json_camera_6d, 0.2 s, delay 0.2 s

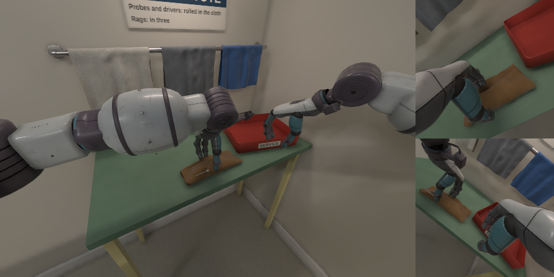R 251 0 557, -5 80 60, -62 -50 61, 36, tips 21 30 153, 30 86 154, 6 86 155. L 7 79 585, 7 90 44, 47 36 -81, 75, tips 21 -11 153, 30 -106 154, 6 -106 154. Base. Head -17 33. Camera 437, 0 -84 -54
{"right": {"position": [0.251, 0.000, 0.557], "rotation": [-0.786, 0.336, -0.518, -0.616, -0.496, 0.613], "gripper": 0.036, "thumb": [0.021, 0.030, 0.153], "index": [0.030, 0.086, 0.154], "middle": [0.006, 0.086, 0.155]}, "left": {"position": [0.007, 0.079, 0.585], "rotation": [0.881, -0.260, 0.396, 0.469, 0.359, -0.807], "gripper": 0.075, "thumb": [0.021, -0.011, 0.153], "index": [0.030, -0.106, 0.154], "middle": [0.006, -0.106, 0.154]}, "base": [0.000, 0.000, 0.000], "head": [-0.297, 0.576]}

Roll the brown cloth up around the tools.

{"right": {"position": [0.251, 0.000, 0.557], "rotation": [-0.786, 0.336, -0.518, -0.616, -0.496, 0.613], "gripper": 0.036, "thumb": [0.021, 0.029, 0.154], "index": [0.030, 0.086, 0.154], "middle": [0.006, 0.086, 0.154]}, "left": {"position": [0.008, 0.065, 0.580], "rotation": [0.881, -0.263, 0.394, 0.472, 0.420, -0.775], "gripper": 0.085, "thumb": [0.021, -0.005, 0.153], "index": [0.030, -0.111, 0.154], "middle": [0.006, -0.111, 0.154]}, "base": [0.000, 0.000, 0.000], "head": [-0.297, 0.575]}
